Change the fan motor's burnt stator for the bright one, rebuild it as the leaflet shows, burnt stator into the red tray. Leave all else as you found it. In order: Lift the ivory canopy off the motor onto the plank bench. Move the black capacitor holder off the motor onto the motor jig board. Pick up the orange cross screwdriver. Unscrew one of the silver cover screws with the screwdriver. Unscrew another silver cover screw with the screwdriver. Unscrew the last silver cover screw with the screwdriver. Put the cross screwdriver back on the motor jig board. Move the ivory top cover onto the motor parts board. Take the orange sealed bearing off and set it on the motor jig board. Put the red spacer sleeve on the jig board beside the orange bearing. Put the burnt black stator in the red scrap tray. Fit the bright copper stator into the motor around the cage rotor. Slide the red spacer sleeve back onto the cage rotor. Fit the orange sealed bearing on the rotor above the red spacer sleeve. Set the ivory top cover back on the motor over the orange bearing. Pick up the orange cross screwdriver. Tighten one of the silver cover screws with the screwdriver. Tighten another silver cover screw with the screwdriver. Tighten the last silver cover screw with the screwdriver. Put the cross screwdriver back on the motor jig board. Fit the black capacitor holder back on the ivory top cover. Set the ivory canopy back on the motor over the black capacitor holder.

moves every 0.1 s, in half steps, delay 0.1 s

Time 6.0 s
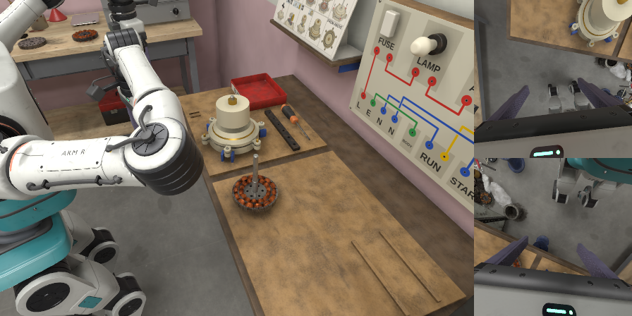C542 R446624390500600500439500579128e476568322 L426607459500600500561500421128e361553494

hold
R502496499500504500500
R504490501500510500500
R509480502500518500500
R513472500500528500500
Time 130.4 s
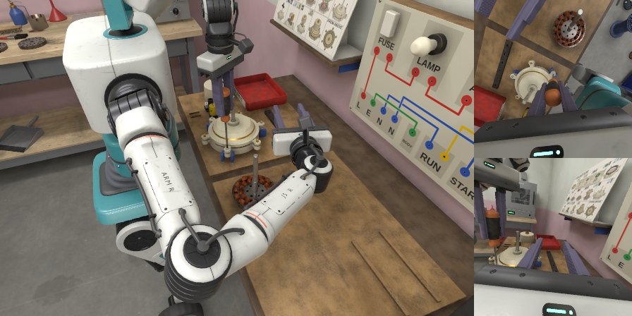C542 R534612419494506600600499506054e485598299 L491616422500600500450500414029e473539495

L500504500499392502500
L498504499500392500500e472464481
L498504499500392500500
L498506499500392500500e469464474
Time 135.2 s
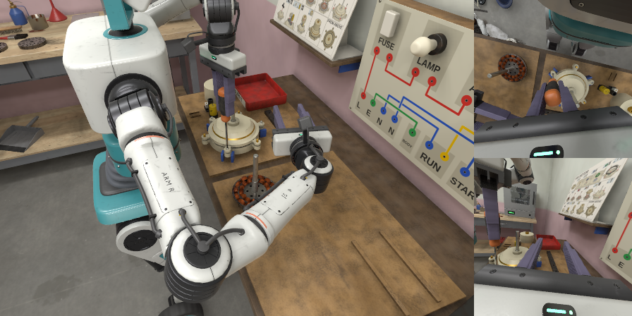C542 R534613419494506600600499506054e485598299 L492616422500600500428500570029e480553497

L498504499502392499500e484466494
L500504500501392502500
L500504500501392502500e482468497
L498504501500394500500
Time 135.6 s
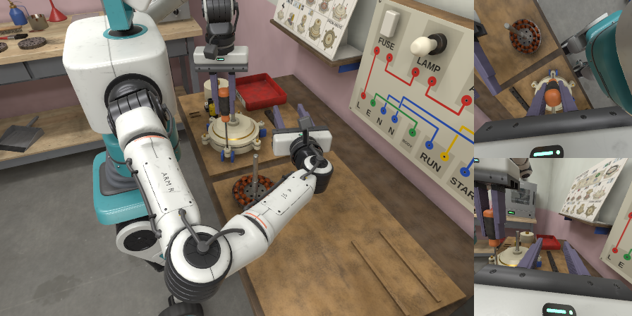C542 R534613419494506600600499506054e485598299 L492616422500600500400500496029e477546496

L498504501500394500500e479464492
L498504501500392500500
L498504501500392500500e477464486
L498504501500392500500
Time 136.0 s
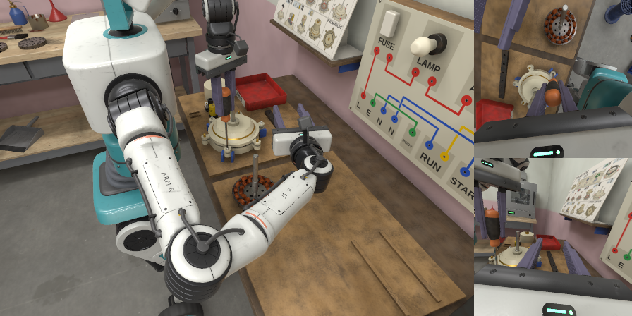C542 R534612419494506600600499506054e485598299 L491616422500600500434500425029e472538494

L498504499500392500500e473462481
L500504500501392502500
L500504500501392502500e471464473
L498504499500392500500
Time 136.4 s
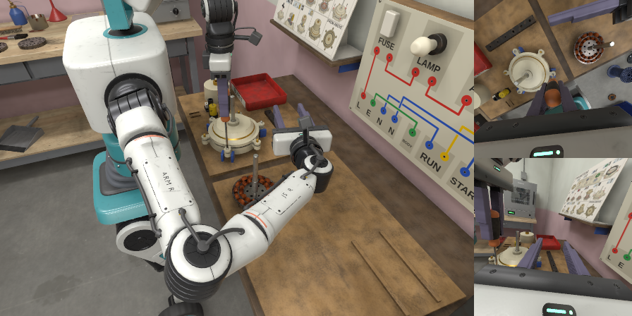C542 R534612419494506600600499506054e485598300 L491616422500600500508500400029e467530491

L499506496502394499500
L500506500500394500500e482482480
L500504500500400500500e494496495
L500498500500436500500
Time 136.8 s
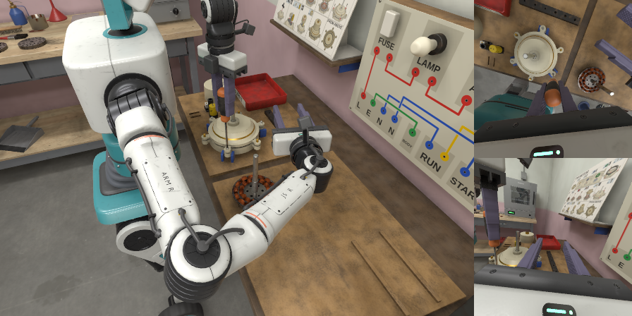C542 R534612419494506600600499506054e485598300 L491616422500600500571500429029e461524486

L500490500500484500500
L500490500500540500500
L498494501500584500500
L499500502500604500500
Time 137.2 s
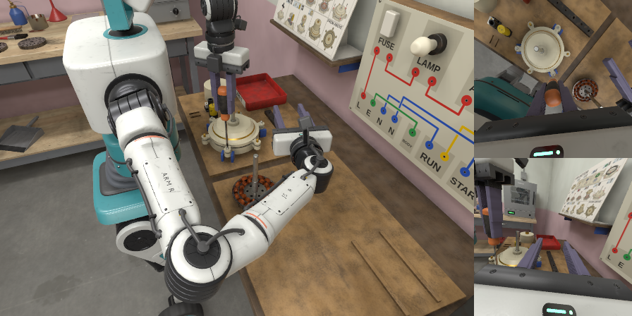C542 R534612419494506600600499506054e485598299 L491615422500600500589500455029e462525487

L501500502500606500500e531536522
L500500500500606500500
L498500501500606500500e527534513
L502500501501606502500
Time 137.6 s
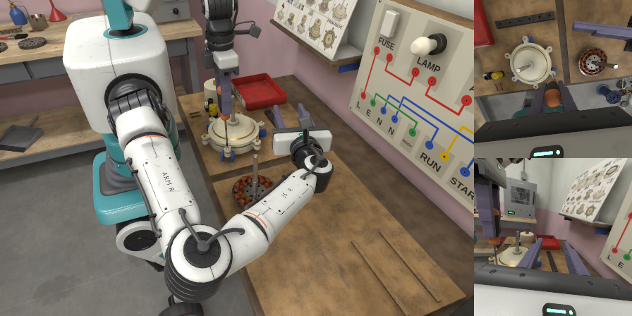C542 R534612419494506600600499506054e485598299 L491615422500600500523500403029e469533493

L501500502500606500500
L500500500500606500500e519532509
L499500498502606499500
L499500498502606499500
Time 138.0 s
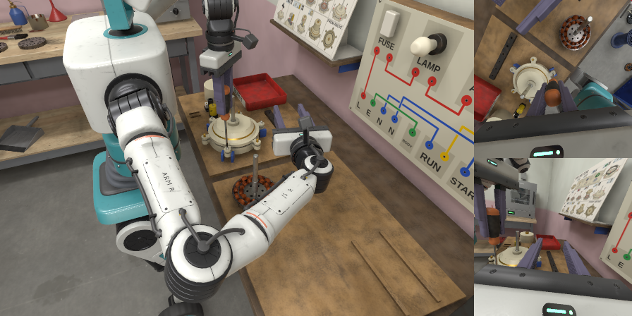C542 R534613419494506600600499506054e485598299 L491615422500600500446500416029e474541496

L502500499500606500500e517532508
L501500504498606501500
L500500500500606500500e509518503
L502500499500606500500
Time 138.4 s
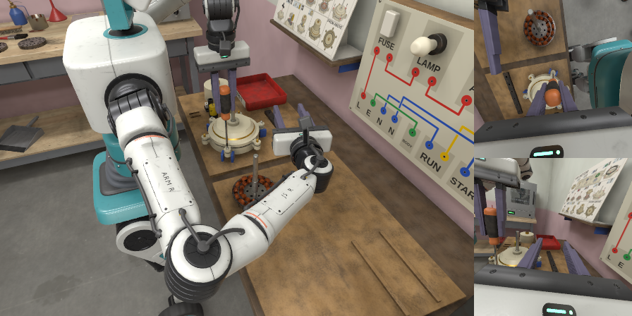C542 R534612419494506600600499506054e485598299 L492615422500600500404500471029e478549497

L501500498500606500500e510522499
L502500499500606500500
L498498501499606498500
L498500501499606498500e510526499
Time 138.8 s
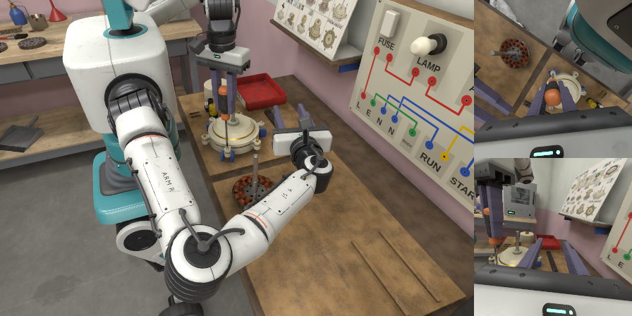C542 R534613419494506600600499506054e485598299 L492615422500600500418499558029e481554496

L502500499500606500500
L500500500500606500500e509522495
L499500498500606500500
L499500498500606500500e503506495
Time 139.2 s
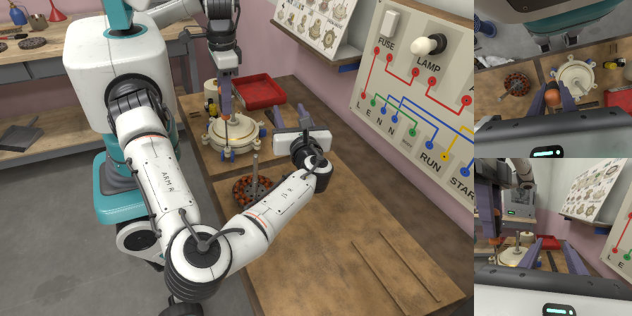C542 R534612419494506600600499506054e485597299 L492615422500600500475500597029e483560496

L499502498500598500500e498494499
L500506500500562500500
L500510500500516500500
L500510500500458500500
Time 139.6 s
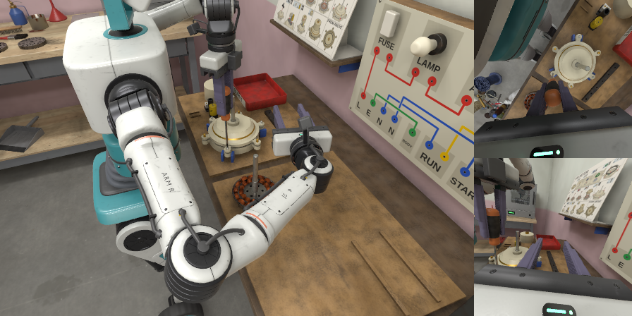C542 R534613419494506600600499506054e485598299 L492615422500600500549500587029e483561495

L501504502500414500500e493480504
L501504502500396500500
L501504502500394500500e490472501
L499504502500392500500
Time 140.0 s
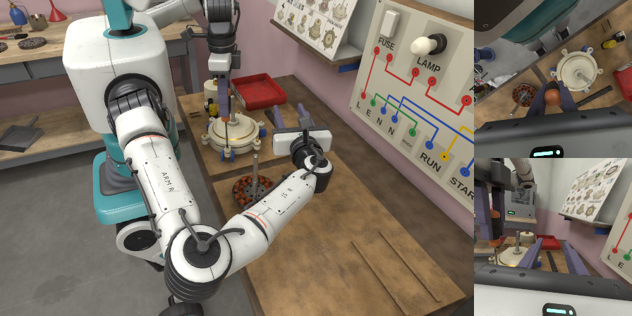C542 R534612419494506600600499506054e485598299 L492616422500600500510500599029e482558496

L499504502500392500500
L501504502501392502500e488470495
L501504502501392502500e490476495
L500504500502392501500
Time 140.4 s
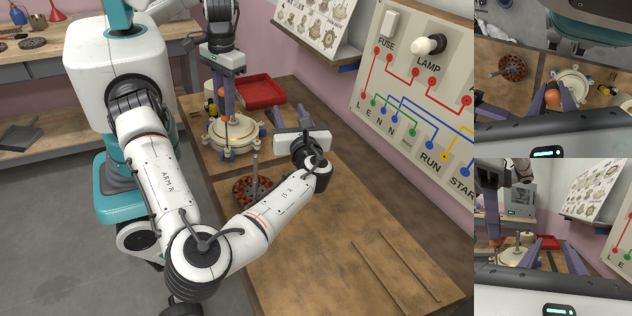C542 R534613419494506600600499506054e485598299 L492616422500600499435501576029e480552497

L498504499502392499500
L498504501500392500500
L498504501500392500500e484466494
L500504500501392502500
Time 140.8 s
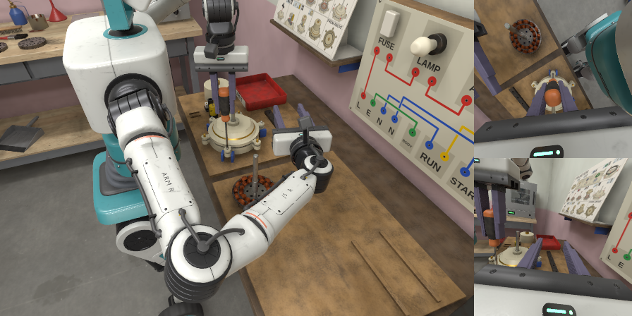C542 R534612419494506600600499506054e485598299 L491616422500600500400500496029e477547496

L500504500501392502500e480464489
L498504501500392500500
L498504501500394500500
L498504501500394500500e477464484
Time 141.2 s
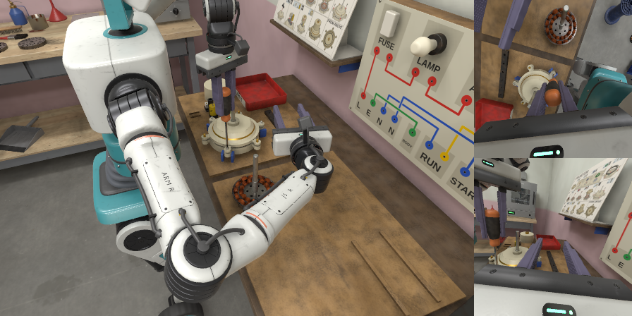C542 R534613419494506600600499506054e485598300 L491616422500600500434500425029e473539495

L498504499500392500500
L498504499500392500500e472462477
L499504498501392502500
L501504498501392502500e471466471
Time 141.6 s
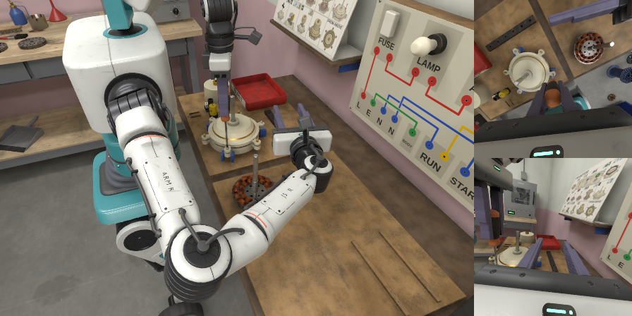C542 R534612419494506600600499506054e485598300 L491616422500600500509500400029e467531492

L498506499500394500500
L500506500500394500500
L500504500500400500500e485484484
L500498500500436500500
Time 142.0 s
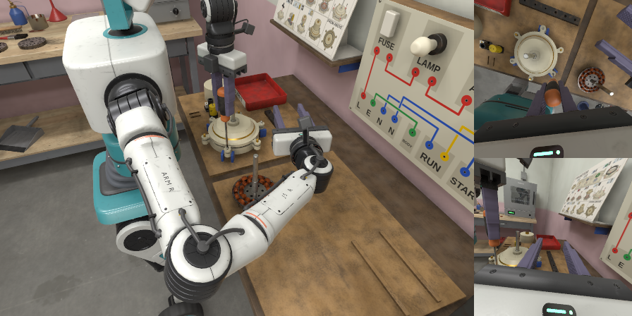C542 R534612419494506600600499506054e485598300 L491616422500600500578500437029e461524486

L498490501e501502504
hold
hold
hold
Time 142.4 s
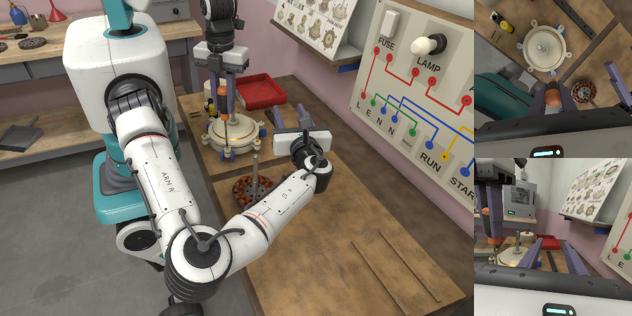C542 R534613419494506600600499506054e485598299 L491615422500600500592500461029e460524486

L501498498500544500500
L500498500500590500500
L501500502500606500500e532534524
L501500502500606500500
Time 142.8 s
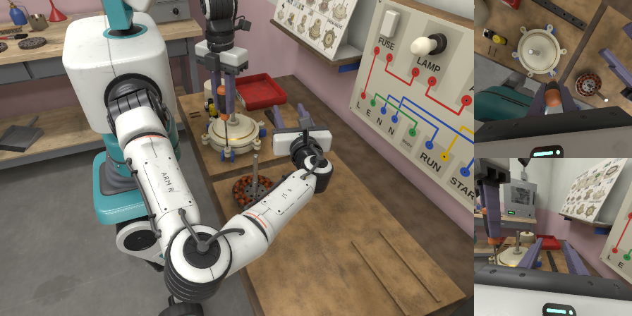C542 R534612419494506600600499506054e485598299 L491614422500600500574500433029e464527489

L499500502500606500500
L501500502500606500500e527534513
L499500498502606499500
L499500498502606499500
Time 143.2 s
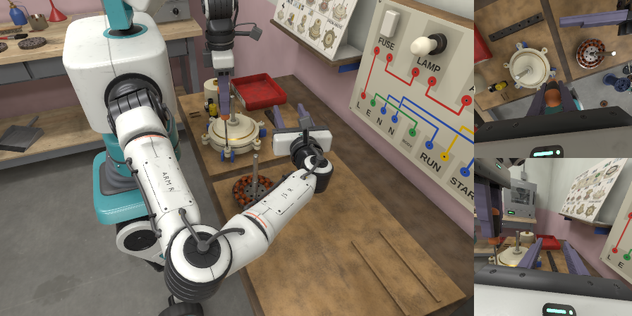C542 R534612419494506600600499506054e485597299 L491615422500600500513500401029e470535494

L501500502500606500500e522536510
L501500502500604500500
L500500500500604500500
L500500500500606500500e518532503
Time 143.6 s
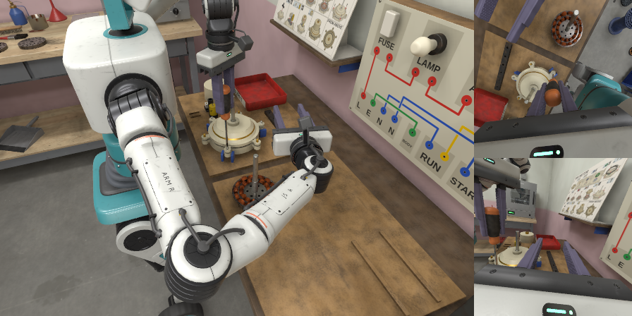C542 R534613419494506600600499506054e485598299 L491615422500600500430500428029e475543496

L502500499500606500500
L502500499500606500500e515528500
L502500499500606500500
L502500499500608500500
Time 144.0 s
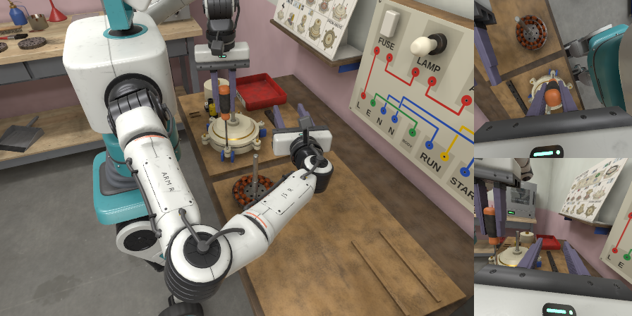C542 R534612419494506600600499506054e485598299 L492615422500600500400500500029e479550496

L502500499500608500500e512528499
L502500499500606500500
L498498501499606498500
L498500499499606498500e508522498
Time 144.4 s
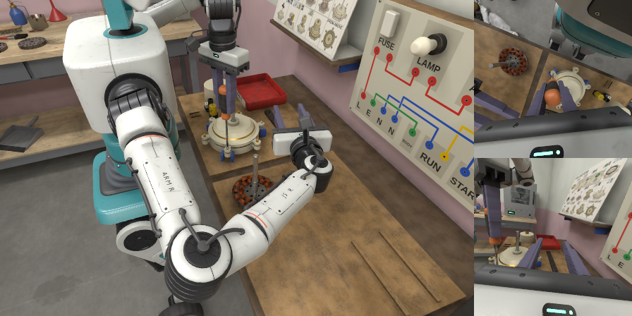C542 R534612419494506600600499506054e485598299 L492615422499600500432499573029e482557496

L499500498500606500500
L500500500500606500500e503508497
L499500498500606500500e498494501
L500500500500598500500
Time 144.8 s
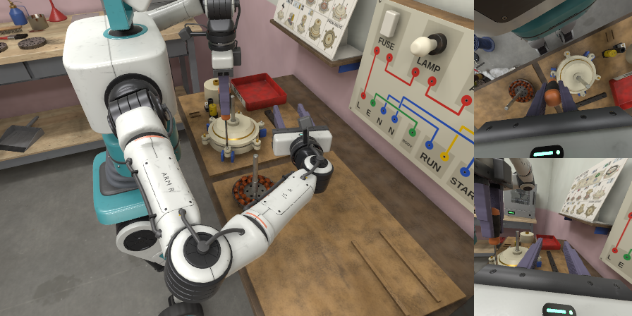C542 R534612419494506600600499506054e485598299 L492615422500600500505500600029e483561496

L499506498500562500500
L499512498500514500500
L500510500500458500500e497492503
L502504501500416500500e492476507
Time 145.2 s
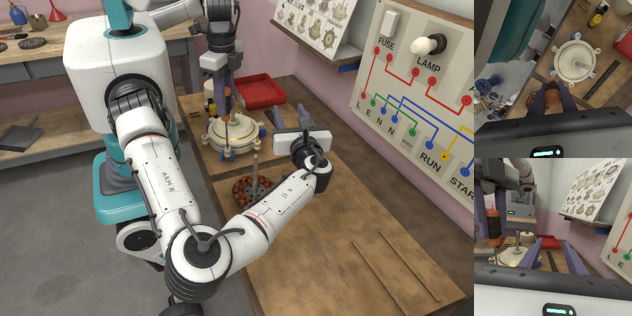C542 R534613419494506600600499506054e485598299 L492615422500600500550500587029e484562495

L502504501500398500500
L501504502500392500500
L501504502500392500500
L501504502500392500500e488470501
